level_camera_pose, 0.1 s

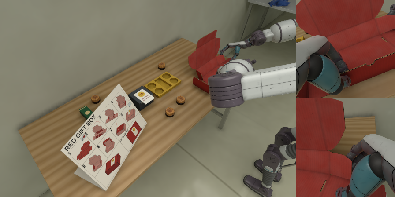R 576 878 1248, -48 77 -43, -67 0 75, 58, tips 21 19 153, 30 98 154, 6 97 154. L 481 859 973, 19 96 19, 67 1 -74, 0, tips 22 -51 151, 28 -67 153, 6 -68 152. Base. Camera 1697, -3 72 69, 100 4 0
R644719562452577457433500575058t500500500i500500500m500500500 L620715493519596519567501426000t500500500i500500500m500500500 B500500500

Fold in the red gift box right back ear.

R648720554452577457433500574058i500499500 L620718493519597518567500426000t504473488i501518492m500506497
